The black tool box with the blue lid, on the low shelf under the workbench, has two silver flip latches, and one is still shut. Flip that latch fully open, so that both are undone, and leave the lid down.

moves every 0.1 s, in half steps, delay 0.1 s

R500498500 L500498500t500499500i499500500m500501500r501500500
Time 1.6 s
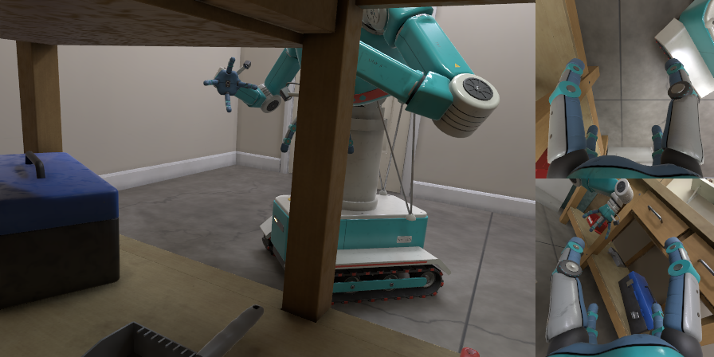C512 R472498561520507402402498480126t500427623i572500623m500572623r428500623e500510672 L528528463500600501476499597126t500573623i573500623m500427623r427500623e594501447

L491500500499498503500t500491500i491500500m500509500r509500500e497494493
L475504498501496506500t500488500i488500500m500512500r512500500e490486482
L451508493498492512500t500489500i489500500m500511500r511500500e477478471
L425514489499486518500t500491500i489500500m500511500r511500500e463472459
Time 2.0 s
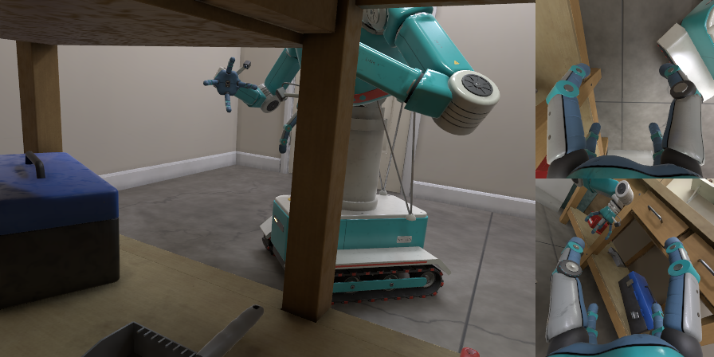C512 R472498561520507402402498480126t500427623i572500623m500572623r428500623e500510672 L525528462498600501475499597117t500565624i565500624m500435624r435500624e592499445

L409518487499484522500t500494500i489500500m500511500r511500500e454486470
L404520485499484522500t500495500i489500500m500511500r511500500e449512494
L402520486498484525500t500495500i489500500m500511500r511500500e449530513
L405522487498482525500t500494500i496500500m500504500r504500500e450534520
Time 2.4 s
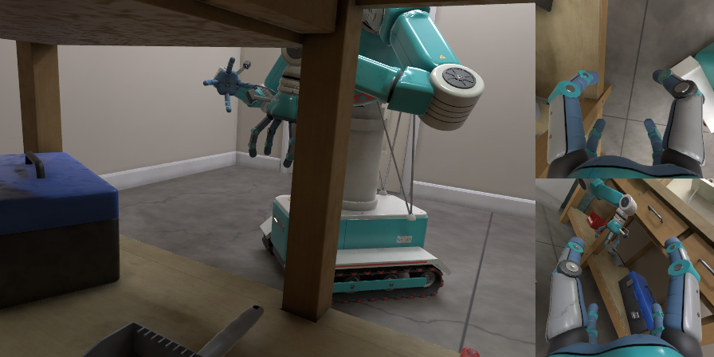C512 R472498561520507402402498480126t500427623i572500623m500572623r428500623e500510672 L504533459482598498463495593093t500555624i551500623m500449623r449500623e583497440

L405520487497482523500t500493500i496500500m500504500r504500500
L403520488497484523500i500500499m500500499r500500499
L403520488498484525500t500493500i483500498m500517498r517500498e449538537
L405520487500482524500t500499500i498500500m500502500r502500500
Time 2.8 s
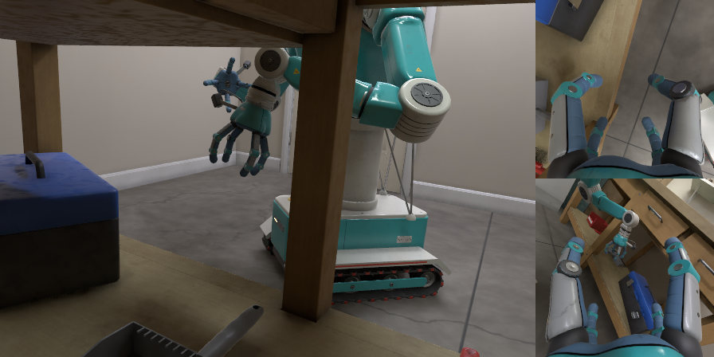C512 R472498561520507402402498480126t500427623i572500623m500572623r428500623e500510672 L482538456466594493453489588082t500548624i547500623m500453623r453500623e571504444

L405520487500482524500i498500500m500502500r502500500
L405522487497484523500t500499500i506500501m500494501r494500501
L408520488497484523500
L415516489497484523500
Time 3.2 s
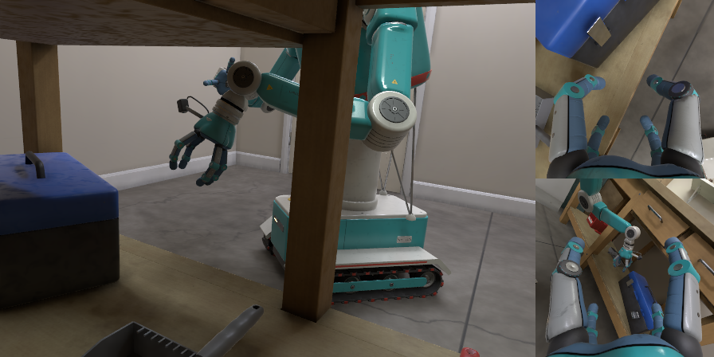C512 R472498561520507402402498480126t500427623i572500623m500572623r428500623e500510672 L461543453452587487445481581077t500546624i543500623m500457623r457500623e559511452

R503496501 L433512492499488518500i501500500m500499500r499500500e459508522
L454508494498492512500
L476502495
L493500499499498503500
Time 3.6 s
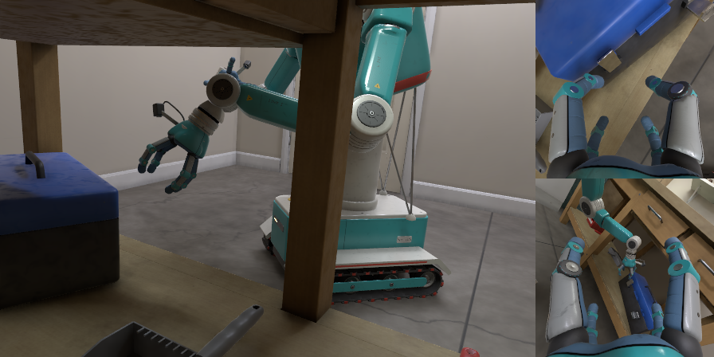C512 R472498561520507402402498480126t500427623i572500623m500572623r428500623e500510672 L448546451444581482440476577077t500545624i545500624m500455624r455500624e550513457

hold
hold
hold
hold
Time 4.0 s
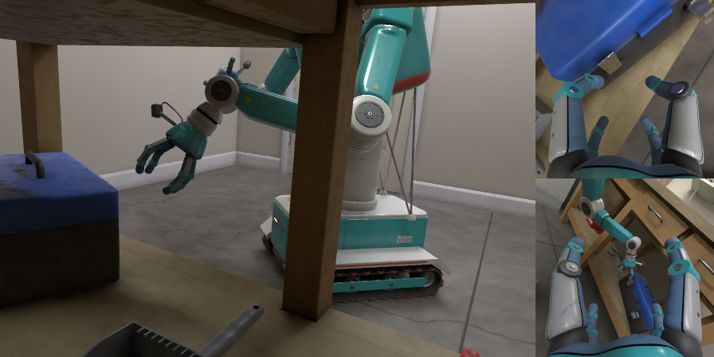C512 R472498561520507402402498480126t500427623i572500623m500572623r428500623e500510672 L447546451443580481440476576077t500545624i545500624m500455623r455500623e549513458

hold
L503494501
hold
hold
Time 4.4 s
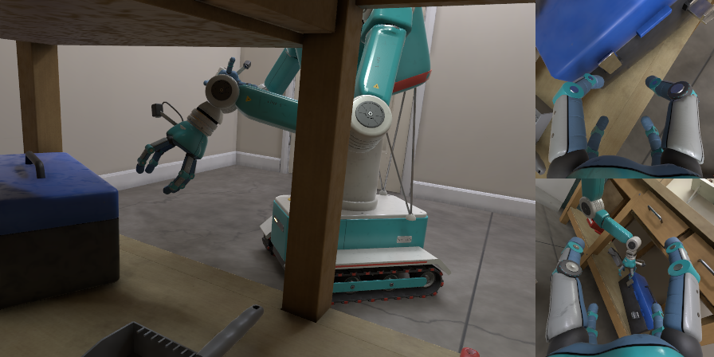C512 R472498561520507402402498480126t500427623i572500623m500572623r428500623e500510672 L447546451443580481440476576077t500545624i545500624m500455623r455500623e549513458

L497496499
L485498496
L471502493
L458510490
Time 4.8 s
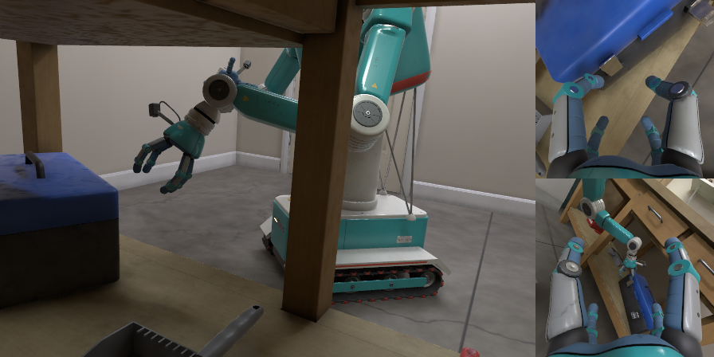C512 R472498561520507402402498480126t500427623i572500623m500572623r428500623e500510672 L445546451443580481440476576077t500545624i545500624m500455623r455500623e548513458

L451516488
L456522489
L466526493
L481526495501502502500
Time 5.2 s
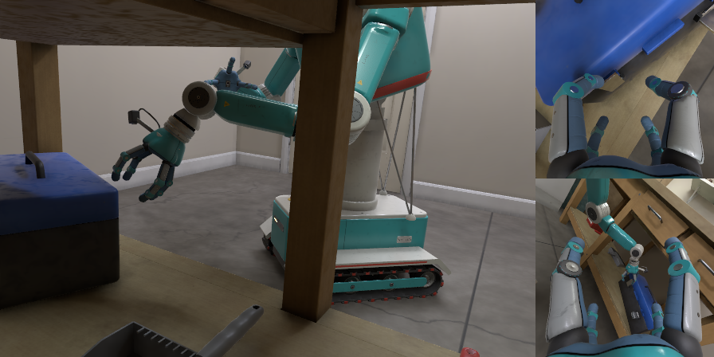C512 R472498561520507402402498480126t500427623i572500623m500572623r428500623e500510672 L436551448444580481440476576077t500545624i545500624m500455623r455500623e539511460

L492524497t500499500i499500500m500501500r502500500
L499520498502500499500r501500500
L500514500t500497500i500500499m500503500r503500500e495496498
L499508498504500494500t500493499i488500499m500510499r510500499
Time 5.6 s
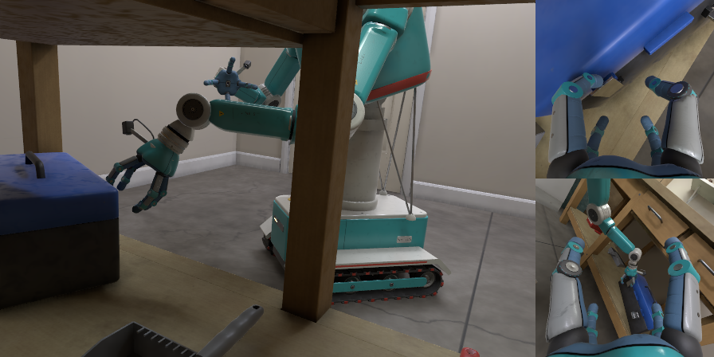C512 R472498561520507402402498480126t500427623i572500623m500572623r428500623e500510672 L434556448443580482441475577076t500544624i547500623m500456624r456500624e537511462

L499498498505500491500t500493498i485500498m500511498r511500498
L499492498507500491500t500491498i482500498m500513498r513500498
L502492499509500490500t500492499i482500497m500511498r511500498
L502490499509500490500t500493499i481500497m500509498r509500498
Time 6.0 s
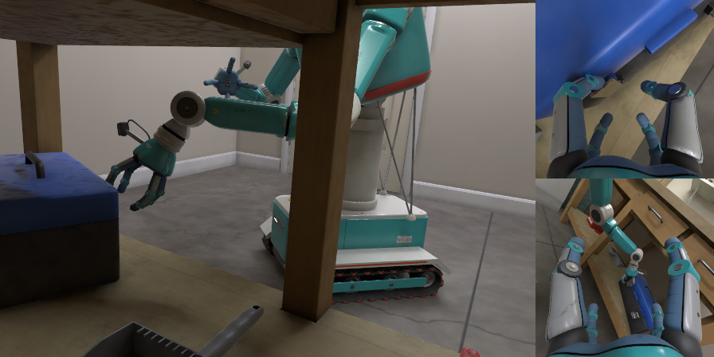C512 R472498561520507402402498480126t500427623i572500623m500572623r428500623e500510672 L433556447448584485439475576055t500536622i542500623m500467622r467500622e534509460

L502492499509500490500t500492498i479500495m500511497r510500497
L502492499509500490500t500489498i482500496m500512497r512500497
L503492503507500491500t500503502i506500503m500493503r493500503
L512490508504500494500r489500504
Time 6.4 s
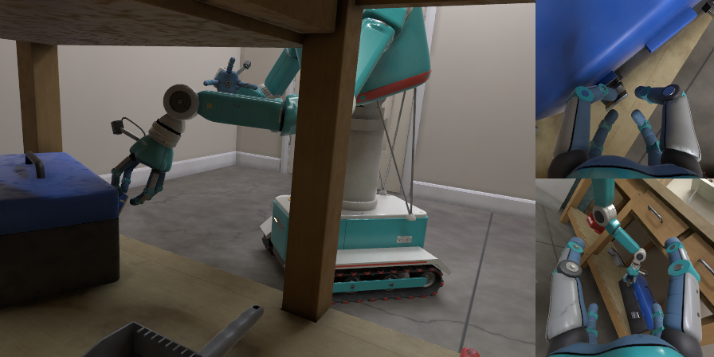C512 R472498561520507402402498480126t500427623i572500623m500572623r428500623e500510672 L434555447454588490438476574033t500525620i521500619m500479619r479500619e531507459

L519494514
L525504517m500494501
L526514519i502500500
L523522518
